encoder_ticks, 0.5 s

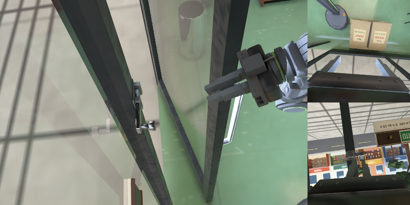R joints 72 23 102 19 -104 20, 680 -209 1539, 92 7 -38, -6 100 6, 17. L joints -6 137 70 137 -99 -15, 396 565 1509, 0 0 -100, 0 100 0, 110. Torso joints 907. Camera 754 116 2058, 8 -52 -85, -99 6 -13
2865,2307,3213,2259,864,2274,17,1977,3609,2841,3605,924,1873,110,907

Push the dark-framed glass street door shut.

2777,2531,3463,2445,828,2437,0,1974,3610,2838,3607,925,1870,110,907
